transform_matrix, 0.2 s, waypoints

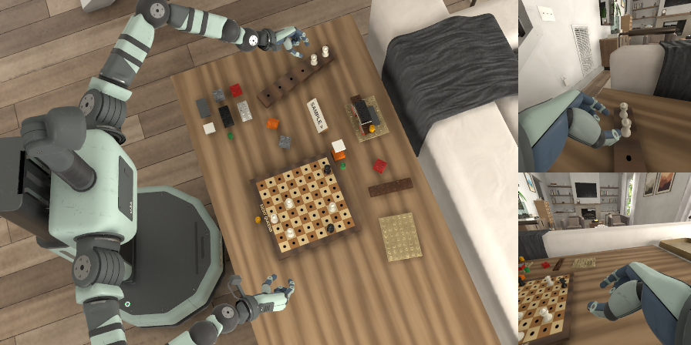R 509 -241 159, 26 72 -65, 94 -34 1, 18, tips 13 18 104, 13 61 105, 5 36 62, -8 33 55. L 616 474 82, 59 -34 -73, -50 -87 0, 18, tips 12 -18 104, 13 -61 106, 5 -37 62, -9 -33 55. Base. Camera 595 -526 1868, -7 32 -94, 99 -5 -9
right matrix: 0.216 0.940 0.265 0.509 0.609 -0.342 0.716 -0.241 0.763 0.006 -0.646 0.159; gripper: 0.018; thumb: 0.013 0.018 0.104; index: 0.013 0.061 0.105; middle: 0.005 0.036 0.062; ring: -0.008 0.033 0.055
left matrix: 0.633 -0.498 0.593 0.616 -0.366 -0.867 -0.337 0.474 0.682 -0.003 -0.731 0.082; gripper: 0.018; thumb: 0.012 -0.018 0.104; index: 0.013 -0.061 0.106; middle: 0.005 -0.037 0.062; ring: -0.009 -0.033 0.055
base: 0.000 0.000 0.000

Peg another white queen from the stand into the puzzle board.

right ring: -0.008 0.034 0.054
left matrix: 0.633 -0.497 0.594 0.616 -0.366 -0.868 -0.337 0.475 0.683 -0.004 -0.731 0.077; middle: 0.005 -0.037 0.063
